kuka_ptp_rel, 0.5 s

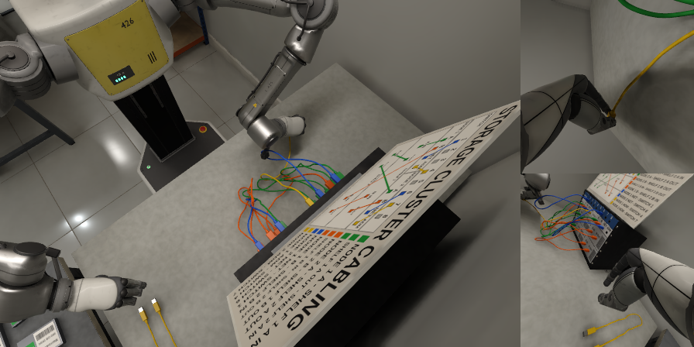R joints 70 89 -82 111 121 -23 -30, 621 -348 192, 13 21 -97, 66 71 25, 8, tips 16 34 134, 17 68 135, 7 47 80, -11 43 71. L joints 91 48 -124 121 80 -97 127, 472 338 74, -58 41 -71, -62 -79 5, 0, tips 16 -38 135, 17 -61 137, 7 -48 67, -11 -46 60. Torso joints 695. Base. Camera 829 -98 941, -29 24 -93, 65 76 -1

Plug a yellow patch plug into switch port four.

R: PTP_REL {A1 0.00, A2 -0.07, A3 -0.05, A4 -0.03, A5 -0.08, A6 0.04, A7 0.05}
R: GRIP(8.1)
L: PTP_REL {A1 10.87, A2 3.13, A3 4.78, A4 4.34, A5 -1.96, A6 6.15, A7 -35.79}
L: SET_thumb({thumb_x 2.1, thumb_y -8.8, thumb_z -5.0})
L: SET_index({index_x 2.5, index_y 8.8, index_z -5.5})
